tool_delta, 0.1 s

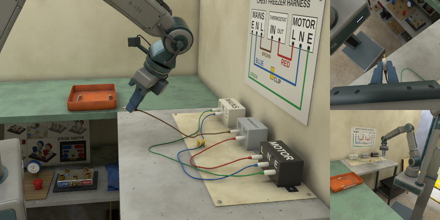R -86 287 861, -50 84 21, 40 1 92, 10. Camera 444, 0 33 95, 100 0 0

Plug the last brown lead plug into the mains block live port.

R515520488488501516490
